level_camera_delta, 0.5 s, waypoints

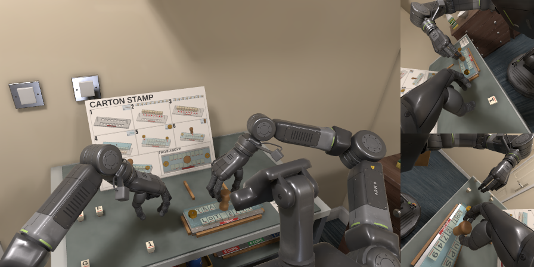R 96 625 695, -2 100 -1, -88 -2 -47, 35, tips 15 22 124, 24 72 126, 6 72 125, -10 41 64, -21 39 58. L -106 613 599, 0 100 0, -89 0 -45, 33, tips 15 -23 124, 24 -71 126, 7 -71 126, -10 -41 65, -21 -39 59. Base. Camera 723, 2 52 85, 100 -4 0

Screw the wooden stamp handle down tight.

R509470516500503500525t500487500i500512500m500512500r500500502l500500502 L500500500500500500499t500500500i500500500m500500500r500500500l500500500 B500500500
